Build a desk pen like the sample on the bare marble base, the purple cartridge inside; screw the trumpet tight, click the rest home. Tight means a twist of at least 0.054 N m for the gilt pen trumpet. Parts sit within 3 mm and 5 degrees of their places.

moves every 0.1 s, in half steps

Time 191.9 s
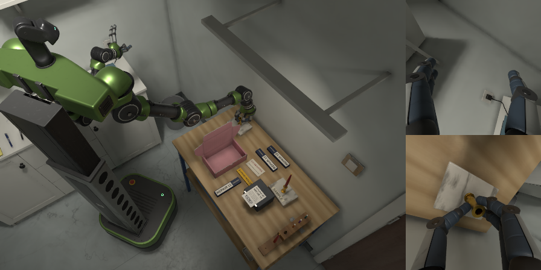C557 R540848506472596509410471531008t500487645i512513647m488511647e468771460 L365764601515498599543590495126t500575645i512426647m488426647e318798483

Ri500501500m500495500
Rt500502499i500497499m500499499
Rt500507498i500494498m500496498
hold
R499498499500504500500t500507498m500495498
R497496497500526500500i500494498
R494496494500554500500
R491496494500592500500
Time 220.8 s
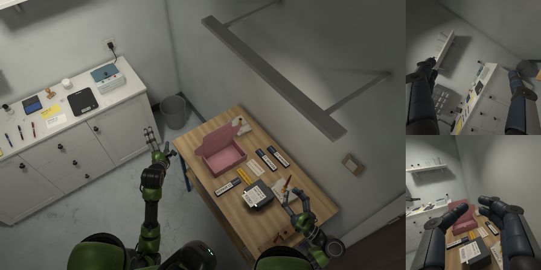C557 R577772355476491597596509525017t500482646i512517646m488517647e535800264 L438764418482498598542590510126t500575645i512426647m488426647e432798292

B459450514
B461452514
B463454513
B465456512
B467459511
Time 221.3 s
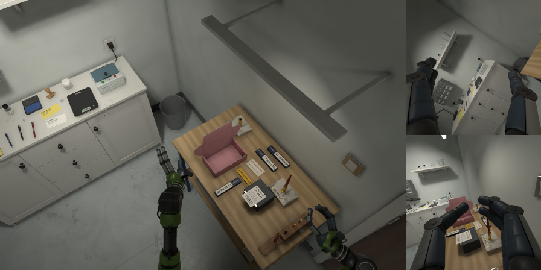C557 R594772339472491595595509529017t500482646i512517646m488517647e558800244 L452763396477498597541590512126t500575645i512426647m488426647e454798267

B469462511
B471464510
B473467509
B476470509
B478473508
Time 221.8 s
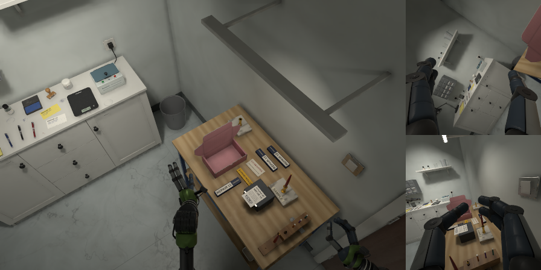C557 R611772325468491594594509533017t500482646i512517646m488517647e576800231 L466763376473498596541590513126t500575645i512426647m488426647e471798250

B480476507
B483479506
B486482505
B488485504
B491489503
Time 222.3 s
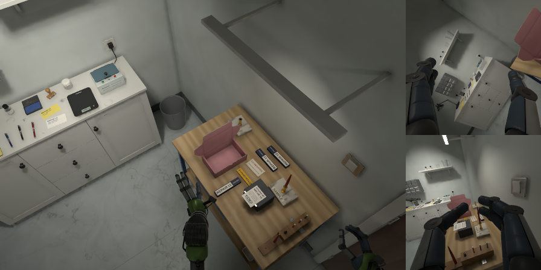C557 R619772319466491594593509535017t500482646i512517646m488517647e587800223 L473763367471498596541590514126t500575645i512426647m488426647e481798241

B494492502
B496496501
hold
hold
hold
